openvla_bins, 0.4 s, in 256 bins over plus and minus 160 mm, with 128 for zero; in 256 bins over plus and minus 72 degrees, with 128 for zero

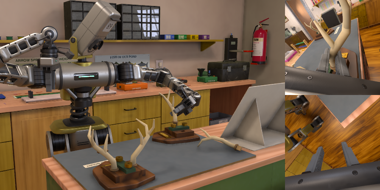R -365 -29 1253, -3 98 17, 4 18 -98, 44. L 151 82 1504, -59 28 -76, -57 53 63, 15. Base. Camera 456, 0 -99 -17

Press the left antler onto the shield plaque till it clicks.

128 128 128 128 128 128 102 128 136 129 128 128 128 0 128 128 128
